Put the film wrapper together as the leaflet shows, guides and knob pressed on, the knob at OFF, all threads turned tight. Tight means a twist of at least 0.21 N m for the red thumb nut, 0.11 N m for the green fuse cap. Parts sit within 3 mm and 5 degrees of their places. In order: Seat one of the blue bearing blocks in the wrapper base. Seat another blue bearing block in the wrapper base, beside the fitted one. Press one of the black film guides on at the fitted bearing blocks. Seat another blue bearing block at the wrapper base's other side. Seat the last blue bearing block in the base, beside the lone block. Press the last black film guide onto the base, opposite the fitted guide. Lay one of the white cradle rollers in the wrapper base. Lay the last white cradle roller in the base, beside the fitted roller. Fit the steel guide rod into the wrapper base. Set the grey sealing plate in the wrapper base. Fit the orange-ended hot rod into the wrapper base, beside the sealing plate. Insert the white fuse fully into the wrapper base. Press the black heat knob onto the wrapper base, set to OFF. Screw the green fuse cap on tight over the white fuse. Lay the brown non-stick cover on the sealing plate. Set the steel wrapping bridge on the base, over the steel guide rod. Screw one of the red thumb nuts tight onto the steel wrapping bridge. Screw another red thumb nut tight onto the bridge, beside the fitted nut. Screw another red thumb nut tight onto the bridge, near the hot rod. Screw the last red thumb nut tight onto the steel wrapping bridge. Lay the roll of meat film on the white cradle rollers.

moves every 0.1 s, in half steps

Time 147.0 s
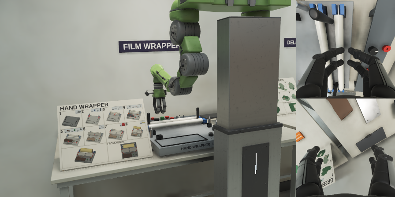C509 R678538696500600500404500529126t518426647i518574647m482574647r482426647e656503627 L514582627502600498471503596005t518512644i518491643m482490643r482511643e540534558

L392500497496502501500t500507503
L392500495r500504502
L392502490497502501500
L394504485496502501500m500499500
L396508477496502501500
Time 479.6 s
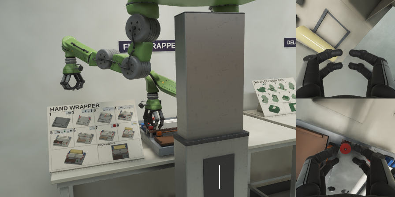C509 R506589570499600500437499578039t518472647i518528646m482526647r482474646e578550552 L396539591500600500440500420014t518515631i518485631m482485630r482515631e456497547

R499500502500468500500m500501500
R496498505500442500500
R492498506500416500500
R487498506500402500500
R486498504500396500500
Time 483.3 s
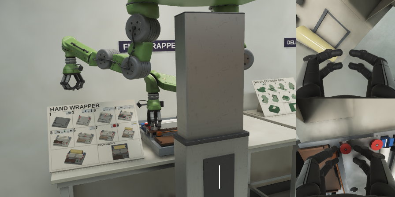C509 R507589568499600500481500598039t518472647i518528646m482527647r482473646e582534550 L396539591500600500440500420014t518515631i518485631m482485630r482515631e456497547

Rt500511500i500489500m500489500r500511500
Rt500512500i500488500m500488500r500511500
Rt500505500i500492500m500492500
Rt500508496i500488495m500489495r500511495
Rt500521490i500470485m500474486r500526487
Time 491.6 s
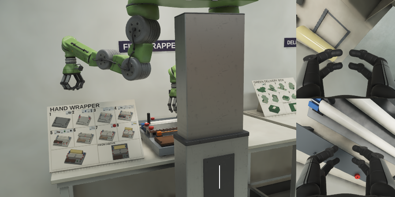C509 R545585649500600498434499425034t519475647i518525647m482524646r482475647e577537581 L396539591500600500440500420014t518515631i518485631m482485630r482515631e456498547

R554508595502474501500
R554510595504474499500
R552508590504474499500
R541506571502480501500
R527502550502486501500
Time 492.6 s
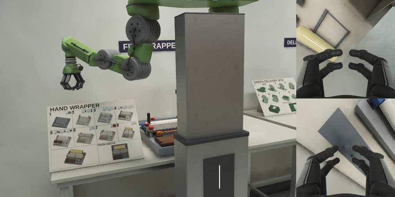C509 R560588676500600499455499411034t519474647i518525647m482524646r482475647e579528601 L396538591500600500440500420014t518515631i518485631m482485630r482515631e456498547

hold
B500502500
B502510500
B504521500
B506532499
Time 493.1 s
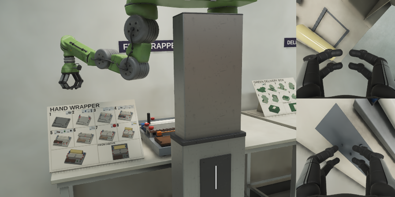C509 R557588676499600499455499411034t519474647i518525647m482524646r482475647e575528601 L394537591499600500440499420014t518515631i518485631m482485630r482515631e452498547

B507541499
B509549499
B510554500
B511556499
B511556499
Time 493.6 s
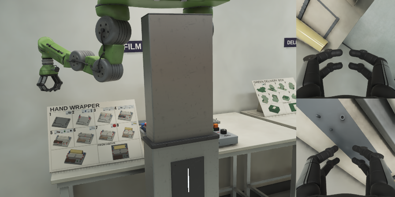C509 R526588671500600500455500411034t519474647i518525647m482524646r482475647e549528597 L362539587500600500440500420014t518515631i518485631m482485630r482515631e426498543

B510554499
B509550500
B508544499
B506535499
B504525500
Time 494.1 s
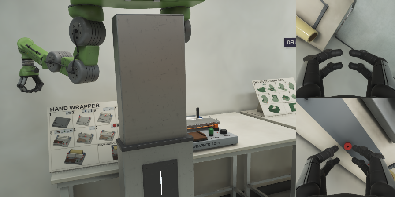C509 R504588668500600500455500411034t519474647i518525647m482524646r482475647e524528593 L340539584500600500440500420014t518515631i518485631m482485630r482515631e401498540

B503514500
hold
hold
hold
hold
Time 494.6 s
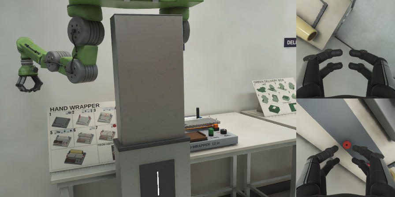C509 R503588668499600499455499411034t519474647i518525647m482524646r482475647e521528593 L339538584500600500440499420014t518515631i518485631m482485630r482515631e398498540

hold
hold
hold
hold
hold
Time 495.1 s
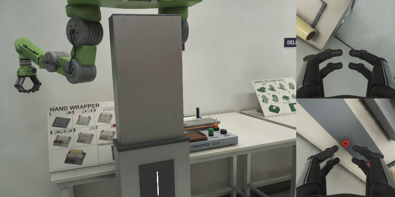C509 R501588667500600500455500411034t519474647i518525647m482524646r482475647e521528593 L337539584500600500440500420014t518515631i518485631m482485630r482515631e397498540

hold
hold
hold
hold
hold
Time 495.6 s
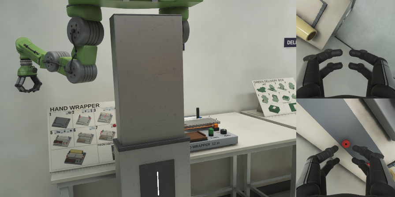C509 R502588667500600499455499411034t519474647i518525647m482524646r482475647e521528593 L337539584500600500440500420014t518515631i518485631m482485630r482515631e397498540

hold
R501502498t500499500i500502500m500502501r500498500
R498508499
R499514497m500502500
R499516497m500501500
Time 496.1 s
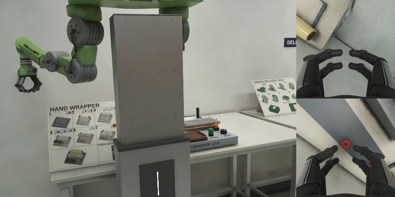C509 R501590667500600499455499411037t519474647i518527647m482526647r482474647e520528593 L337538584500600500440500420014t518515631i518485631m482485630r482515631e397498540

hold
hold
hold
R503500497
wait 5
R499498497
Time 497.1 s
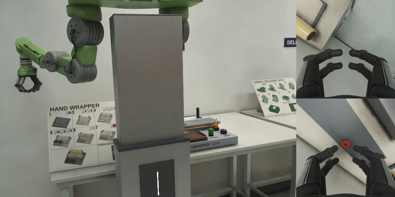C509 R501591667500600499455499411037t519474647i518527647m482526647r482473647e520529593 L337539584500600500440500420014t518515631i518485631m482485630r482515631e397498540

hold
hold
R503498497
hold
R503500499
R503510499502500501500
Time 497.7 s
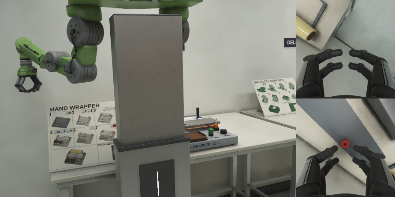C509 R500591667500600500455500411037t519474647i518527647m482526647r482473647e520529593 L337538584500600500440500420014t518515631i518485631m482485630r482515631e397498540

R505522497
R505528497
R503528499
R503526499
R503522499
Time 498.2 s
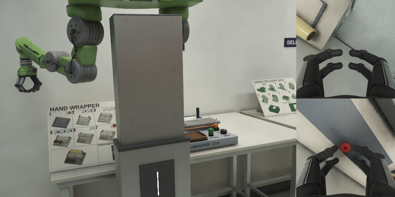C509 R501599667500600500455500411037t519474647i518527647m482526647r482473647e520530592 L337539584500600500440500420014t518515631i518485631m482485630r482515631e397498540

R501512496
hold
hold
R503498499
Rt500504500i500497500m500497500r500503500
Rt500506500i500495500m500495500r500506500
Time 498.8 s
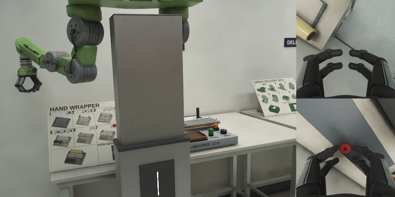C509 R501600667500600500455500411034t519475647i518526647m482525647r482474647e520530592 L337539584500600500440500420014t518515631i518485631m482485630r482515631e397498540

Rm500495500
Rt500506500i500495500m500495500r500506500
Rt500506500i500495500m500495500r500506500
Rt499506500i500495500m500495500r500506500
Rt499500500i500500499m500495500r500506500
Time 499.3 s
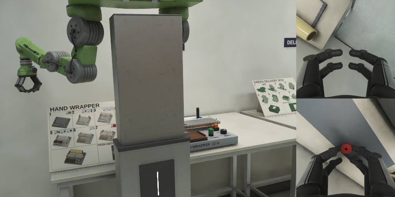C509 R501600667500600500455500411024t519482648i518522647m482518647r482483647e520530592 L337538584500600500440500420014t518515631i518485631m482485630r482515631e397498540

Rm500495500r500506500
Ri500500499m500495500r500506500
Rm500495500r500506500
Rt500501499m500495500r500506500
Rm500495500r500506500
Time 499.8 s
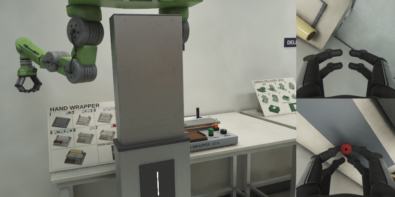C509 R501600667500600500455500411026t518481647i518523646m482511647r482492647e520530592 L337539584500600500440500420014t518515631i518485631m482485630r482515631e397498540

Rm500495499r500505499
Rm500494500
Rt500505499i500495499m500494498r500506497
Rt500513495i500482494m500483491r500518491
Rt500521491i500471487m500473483r500528482
Rt500522490i500468485m500471481r500531480
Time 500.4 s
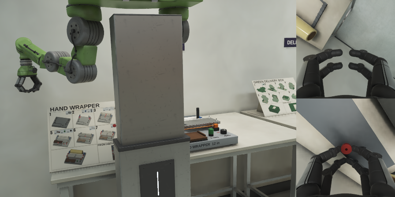C509 R501600667500600500455500411021t518484646i518521646m482506646r482496646e520530592 L337539584500600500440500420014t518515631i518485631m482485630r482515631e397498540

Rt500522490m500471481r500531480
R503492499501500498500
R503484499
R503472499
R501466496
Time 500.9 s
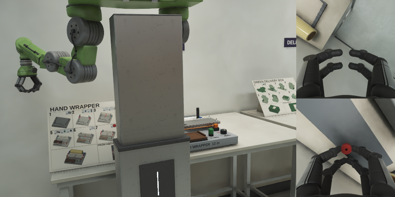C509 R501597667501600501455501411020t518484646i518520646m482506646r482496646e520530592 L337539584500600500440500420014t518515631i518485631m482485630r482515631e397498540

R501466496
R501472498
R503484499
hold
hold
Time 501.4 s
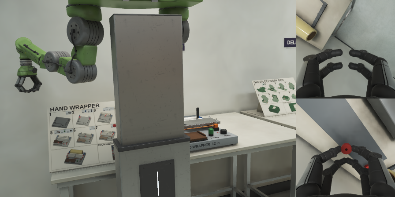C509 R501591667501600501455501411020t518484646i518520646m482506646r482496646e520529592 L337539584500600500440500420014t518515631i518485631m482485630r482515631e397498540

hold
R518486497500496500500
R537474496500490500500
R566462492499484502500
R590458488499478502500
